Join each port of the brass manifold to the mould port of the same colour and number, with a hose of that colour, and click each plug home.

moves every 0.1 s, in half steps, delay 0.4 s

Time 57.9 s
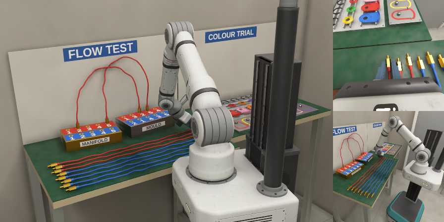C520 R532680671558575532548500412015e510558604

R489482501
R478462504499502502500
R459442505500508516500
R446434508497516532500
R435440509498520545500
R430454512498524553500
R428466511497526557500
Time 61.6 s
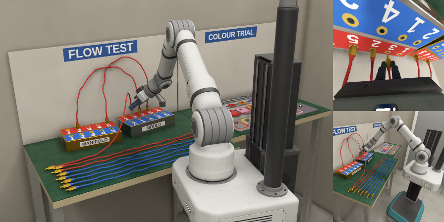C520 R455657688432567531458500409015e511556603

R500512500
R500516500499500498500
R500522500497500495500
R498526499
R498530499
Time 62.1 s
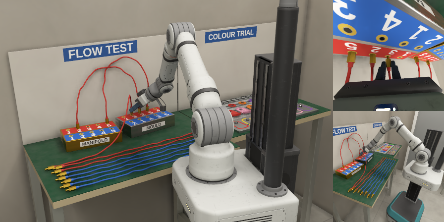C520 R455661688430564531458499409015e511559605

R500536500497502495500
R500538500
R498534499
R498536499
R498536499496500493500
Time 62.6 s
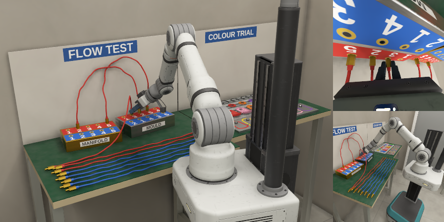C520 R455663688430564531459499409015e511560606

R498534499
R500516500497500495500
R501500498496500499500
R501496498498500499500
R501494498
hold
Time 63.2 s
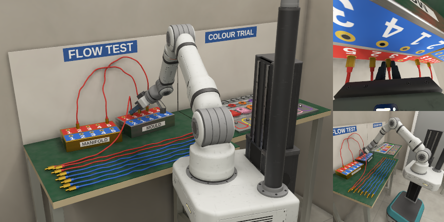C520 R455663688430564532458500409015e511561606

hold
R501494498500500500510
R501494498500500500507
hold
hold
hold
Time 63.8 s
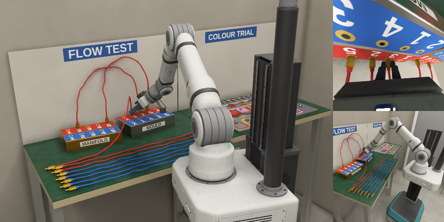C520 R455663688430565531458499409015e511560606

hold
R502502501
R502502499
R516498494
R538490483
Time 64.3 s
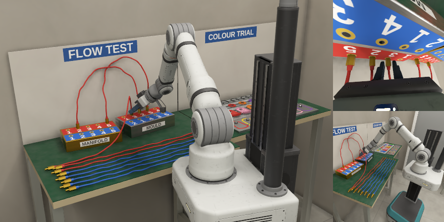C520 R455662688430565531458499409022e511560605

R564482470498502499500
R582474458496502501500
R585472440492508500500
R576470421482514499500
R556468401469524498500
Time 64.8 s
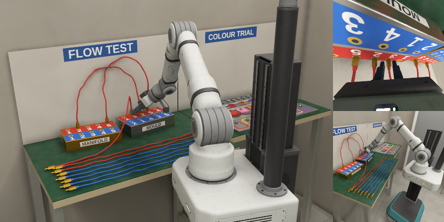C520 R460661685430565532458499409022e513558605

R538468390462532496500
R526470383456538494500
R516470380452540495500
R504470379451540497500
R490472379451540497500
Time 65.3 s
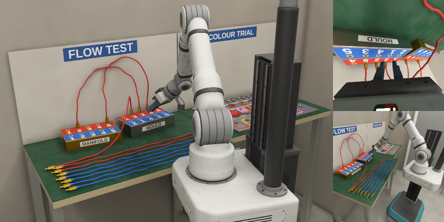C520 R479654666435570530446485417022e523543593

R470476382449540496500
R452480387450540494500
R432486399452540495500
R415492410451540497500
R401498423451540497500
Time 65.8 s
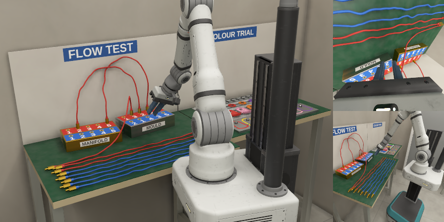C520 R480646635446582519421459454022e523526570

R394502434449540496500
R388508440451542497500
R386516446451542497500
R385522452451540497500
R386528456451540497500
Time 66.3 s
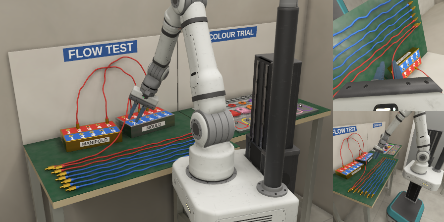C520 R460644611453588500412453505022e516522558

R387534459451542499500
R386540461451542499500
R389546465453540497500
R390550470457538499500
R394552471465530499500
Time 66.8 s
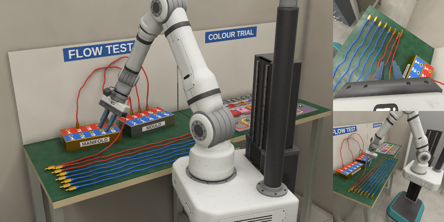C520 R431649598452585479422469554022e500528563

R402550473475520499500
R417544477485512500500
R436534483
R459522491
R481510495
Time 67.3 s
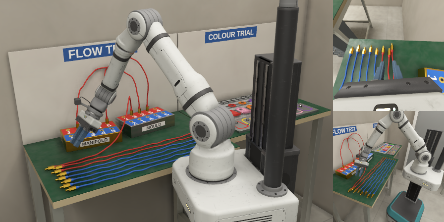C520 R403661590445576465443497582022e480543571

hold
R500500500
hold
R493504496
R479512486
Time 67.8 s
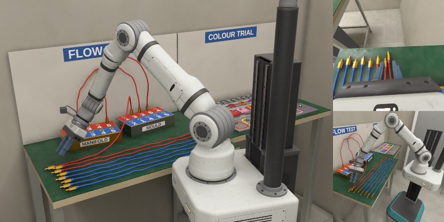C520 R392668587444575464446500584022e470552572

R465518478500502500500
R455522473
R461526475
R470532479
R483534487499502502500
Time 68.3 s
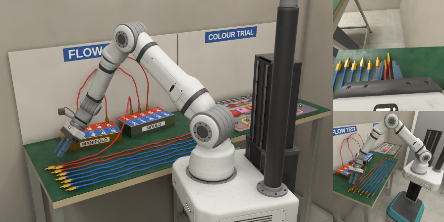C520 R389669585444574464446500584022e469554572

R491530493
R497522503
R492510512
R488502520
R488500520
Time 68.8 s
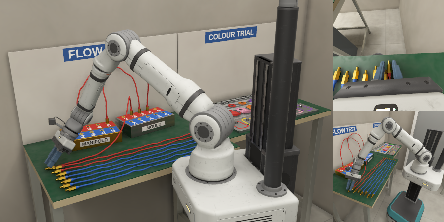C520 R381677580443574465447500585022e462560570

R488498520
R489498518
R494488515
R502468507
R518458509
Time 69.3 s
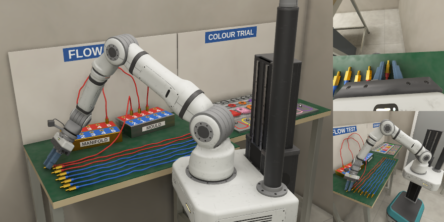C520 R378679584443574465448500585022e460564572

R536464520
R548476530
R551478533
R548480530
R542484528
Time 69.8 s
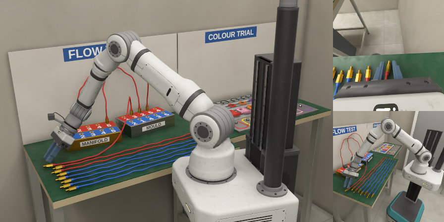C520 R380673587443574465448500585022e462561572

R528490520
R514494508
hold
hold
hold
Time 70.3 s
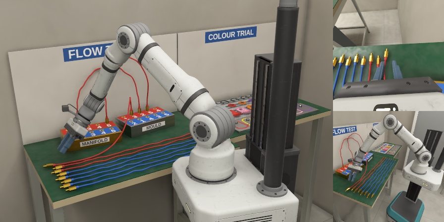C520 R392668595442574465448500585022e470555576

hold
R485508486500504500500
R470516473501510498500
R461522462501514498500
R461524462500516500500
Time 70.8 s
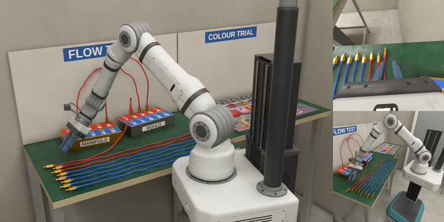C520 R393668596443574465448500585022e472554576

R466526466500512500500
R474528474500508500500
R485528486
R495526496
R496514505
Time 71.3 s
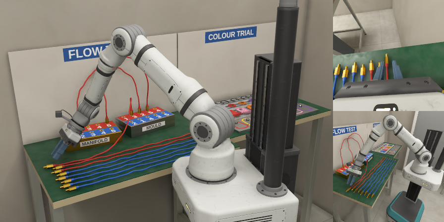C520 R384673588440574471456500590022e467556572

R495506509
R498508508
R501512502
R500510500
hold
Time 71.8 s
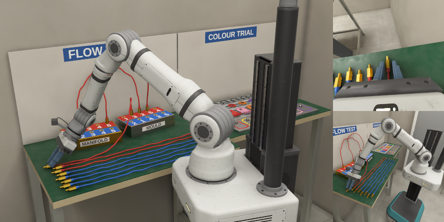C520 R381678586439574472458500591022e462560571

hold
R500502500500500500479
hold
hold
hold
hold
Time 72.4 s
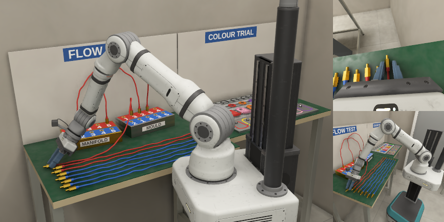C520 R381680587439574472458500591022e462562572

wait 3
R499500502
R498482506502500499500
R497460512505498495500
R496446515516490486500
R495446517528482474500
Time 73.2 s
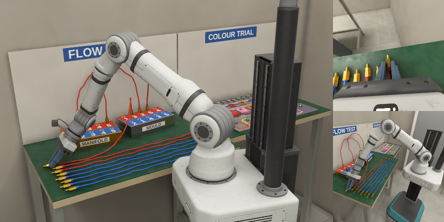C520 R381680587439574472458500591014e462562572

R492452521536476468500
R493458527537474464500
R493464531535472462500
R492472537536470458500
R490476543539468457500
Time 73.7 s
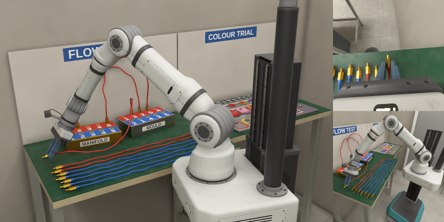C520 R380670590452585478450494586014e464556568

R493480548539466457500
R497482547538466459500
R500484546536464458500
R502486544536462458500
R505488543536460458500
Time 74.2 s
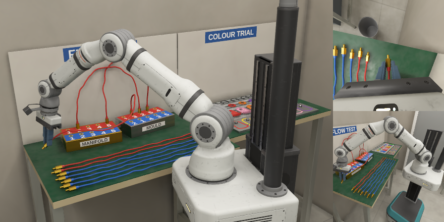C520 R378661600488599501426491566014e458558562

R509488544536458460500
R515490550531458461500
R527490561522462465500
R544492581500476471500
R565492597481490478500
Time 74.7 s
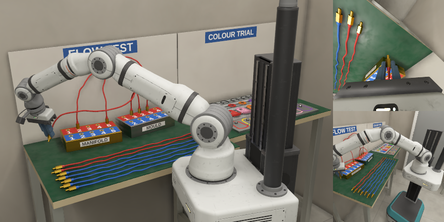C520 R378657611519592535407505537014e449571558

R578500602475500485500
R577504596487500494500
R565504586516500509500
R555504579541500524500
R540508573554500531500
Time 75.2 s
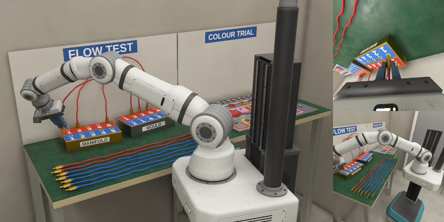C520 R390655631532584543405529515014e448577564

R527514568552500531500
R515520558537500523500
R509518544521500514500
R504510524
R502504509
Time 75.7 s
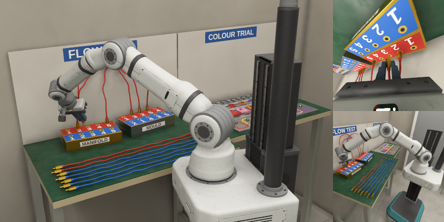C520 R405657653521575563403511520014e458567572

R500500500
hold
hold
R501500498502500499500
R501506498510500494500
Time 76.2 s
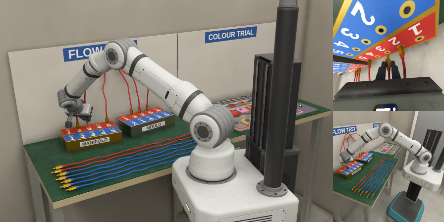C520 R406660661516567573402500521014e459568574

R501512496517500492500
R501514498514500495500
R500510500
R502510501
R500512500
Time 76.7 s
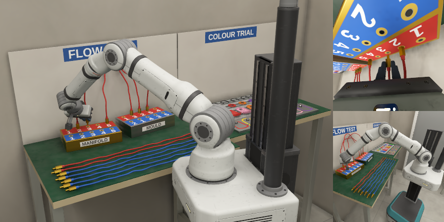C520 R407661661517563575402501521014e458569574

R500518500498500499500
R500522500496500499500
R502528501
R502530501496500501500
R502536501494500500500
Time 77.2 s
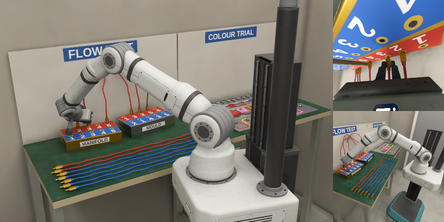C520 R407663660518559578402501521014e457572574

R502540501
R501538502
R501536502492498500500
hold
R502534501
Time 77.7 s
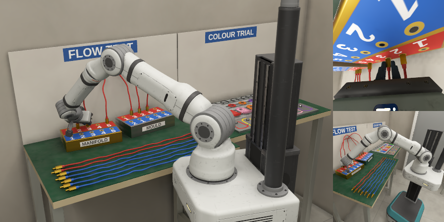C520 R406665661518559578402501521014e456573574

R502516501496500499500
R500500500499500498500
R501496498
R501494498
hold
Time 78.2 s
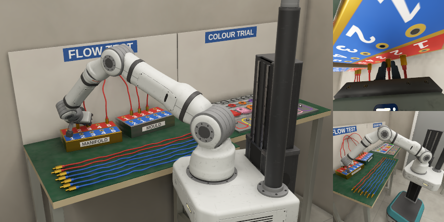C520 R406665661517559579402501521014e456574574

hold
R501494498500500500510
R501494498500500500507
hold
hold
R500502500
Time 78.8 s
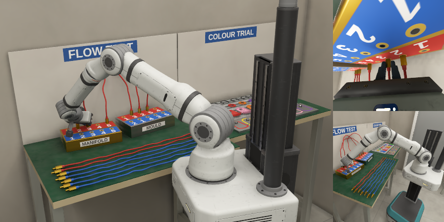C520 R406665661518560578402502521014e456573574

R501500498
R497496482
R490490460
R486484432495502503500
R481480410487506509500
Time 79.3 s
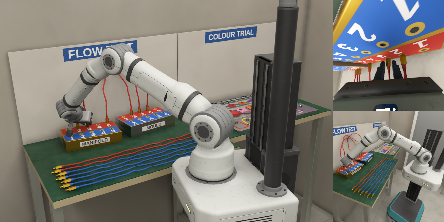C520 R406665660518560578402502521021e456572574

R482480406474514518500
R484488415461520529500
R489496426451524536500
R492502431446524537500
R494504432446524537500
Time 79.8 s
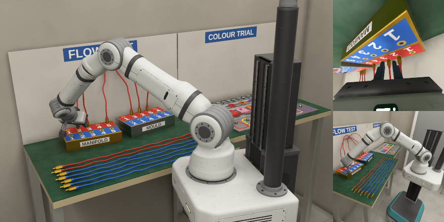C520 R403661645517565574403499523021e456567567

R493508434446524539500
R495510436446526539500
R496510439446526539500
R497512437446524539500
R499510437448524540500
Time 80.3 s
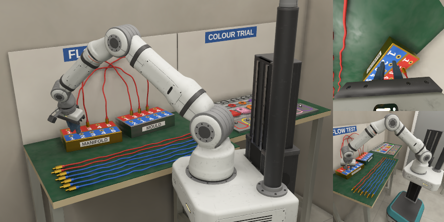C520 R400661625503593537413484547021e463555564

R500510440448526540500
R500512440446526537500
R498512439448524538500
R500514434451522536500
R499514435463518527500
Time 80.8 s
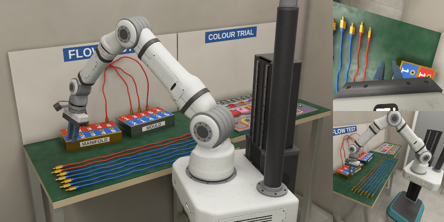C520 R399664608472596494432485572021e471549568

R499514442481510516500
R500512456
R501506480498500501500
hold
hold
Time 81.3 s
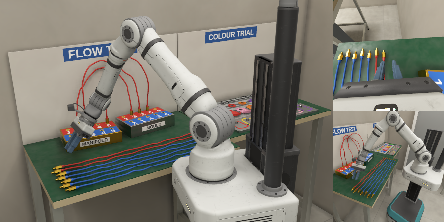C520 R399667591443576468450499586021e474550574

hold
R488508492
R473518484
R465526478
R466528480500502500500
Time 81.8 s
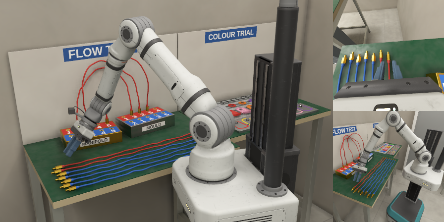C520 R399668587442574467450500587021e473550573

R478532488
R489534493
R498530499
R500522500
R500514500
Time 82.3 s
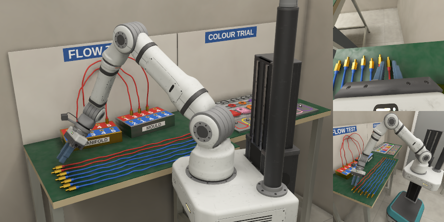C520 R392674583442574467450500587021e468554571

hold
hold
R500500500500500500479
hold
hold
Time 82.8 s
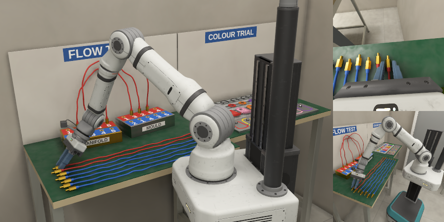C520 R391680583442574467451500587021e465559573

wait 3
R499496502
R499480510
R497458520505498497500
R492440535516492486500
R489434549530486473500
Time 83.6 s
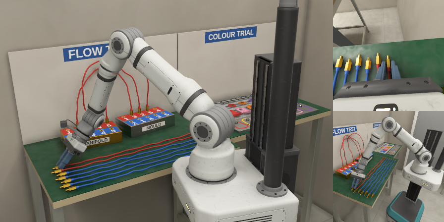C520 R391680583442574467451500587015e465559573

R484444560541482465500
R483458564544480462500
R482470566546480461500
R483478568548480461500
R483482570548480459500
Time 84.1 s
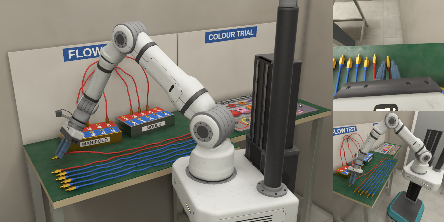C520 R390669590451583472446496584015e468552569

R482484572548480459500
R481484569548480459500
R483484568548480459500
R483488568549480457500
R485490569549478457500
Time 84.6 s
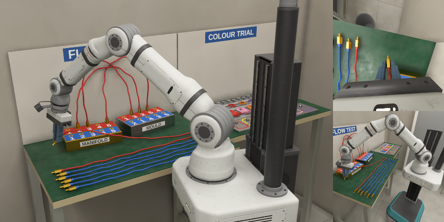C520 R386661607486599505429487569015e462556564

R489494570549478457500
R496498574547480459500
R510510586535484470500
R522518593520490481500
R529520583509496490500
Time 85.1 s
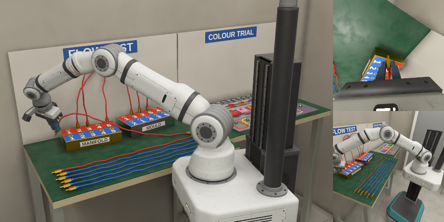C520 R381656626516587546414490549015e450573562

R523522560503498497500
R512514530
R505504512
R500500500
hold
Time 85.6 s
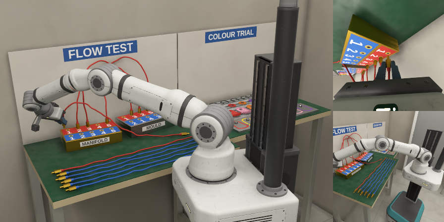C520 R384658648528567569408500538015e445589567

hold
hold
R501506496502500499500
R502512494
R501512496502500499500
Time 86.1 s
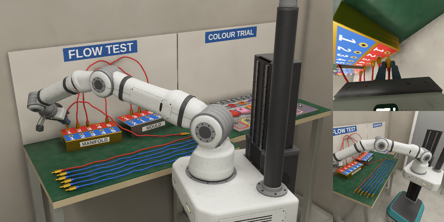C520 R385660652528567569407500537015e446591569

R500510500
R502510501
R502514501
R502518501498500501500
R502524501
R502530501496500501500
